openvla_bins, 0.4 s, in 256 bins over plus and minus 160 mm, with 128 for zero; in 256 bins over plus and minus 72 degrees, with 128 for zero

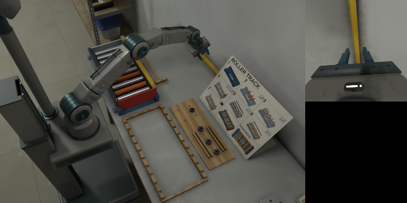R 303 -270 1550, 45 36 82, 78 -61 -17, 41. Base. Camera 1967, 0 -61 -79

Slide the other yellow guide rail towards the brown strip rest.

130 130 133 128 128 128 87 128 128 128
